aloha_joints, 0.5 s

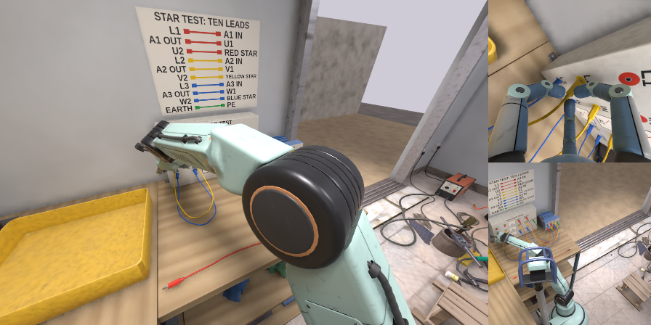R joints -24 17 71 -36 37 102, 700 202 984, 74 0 -67, 34 -87 37, 16, tips 0 -16 132, 13 8 133, -14 8 133. Torso joints 40. Base. Head -24 30. Camera 100 173 1307, 79 -35 -51, -41 -91 0
[-0.419, 0.304, 1.242, -0.628, 0.650, 1.775, 0.11, 0.000, -0.016, 0.132, 0.013, 0.008, 0.133, -0.014, 0.008, 0.133, 0.040, 0.000, 0.000, 0.000, -0.420, 0.532]

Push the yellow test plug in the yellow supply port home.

[-0.419, 0.306, 1.240, -0.626, 0.650, 1.775, 0.00, 0.000, -0.009, 0.132, 0.008, 0.004, 0.132, -0.006, 0.004, 0.133, 0.040, 0.000, 0.000, 0.000, -0.419, 0.532]
